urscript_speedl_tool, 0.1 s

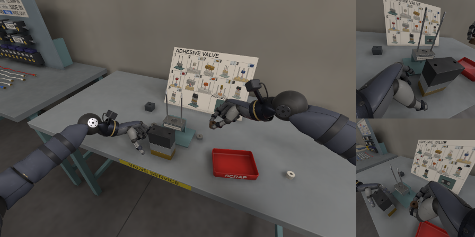R 120 367 432, -66 75 -3, -4 0 100, 8, tips 15 31 124, 15 63 125, 7 45 63, -10 42 56, -22 42 51. L -116 497 464, 65 70 -28, -39 -1 -92, 59, tips 15 4 125, 15 -98 126, 6 -43 74, -10 -40 66, -22 -39 60. Base. Head 16 39. Camera 534, 0 63 78, 100 0 0

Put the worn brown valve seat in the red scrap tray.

speedl(in_tool([-0.203, -0.116, 0.038, -0.02, -0.07, 0.01]), a=5) # right
rq_move(255) # right
set_thumb([0.000, 0.000, 0.000]) # right
set_index([0.000, 0.000, 0.000]) # right
set_middle([0.000, 0.000, 0.000]) # right
set_ring([0.000, 0.000, 0.000]) # right
set_little([0.000, 0.000, 0.000]) # right
speedl(in_tool([0.000, 0.000, 0.000, 0.00, 0.00, 0.00]), a=5) # left
rq_move(97) # left
set_thumb([0.000, 0.000, 0.000]) # left
set_index([0.000, 0.000, 0.000]) # left
set_middle([0.000, 0.000, 0.000]) # left
set_ring([0.000, 0.000, 0.000]) # left
set_little([0.000, 0.000, 0.000]) # left
set_base([0.000, 0.000, 0.00])
set_head([0.00, 0.00])
